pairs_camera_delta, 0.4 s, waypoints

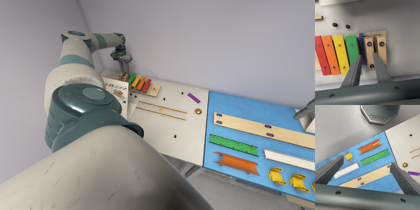R 424 68 300, 0 61 79, -63 -62 47, 128. L -249 -251 993, -1 63 77, -96 -22 17, 31. Base. Head 51 52. Camera 1548, 0 -61 -80

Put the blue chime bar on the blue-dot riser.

R: position x=+0 y=+0 z=+0 | L: position x=+3 y=-16 z=-27 rotation rx=+0.8 ry=-21.3 rz=-26.8 grip=+40 | base forward=+0 left=+0 turn_left=+0.0
